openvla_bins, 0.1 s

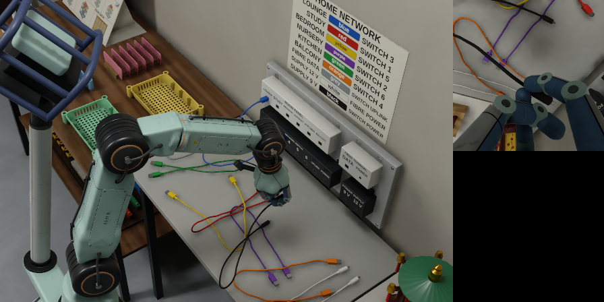R 126 133 1648, 12 64 76, 82 -50 29, 14, tips 0 28 102, 9 -2 142, -6 -3 139. Base. Camera 1465, 1 -72 -70

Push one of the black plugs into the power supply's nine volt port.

141 133 139 128 126 126 29 128 128 128 128 128 128 128 128 128 128 128 128
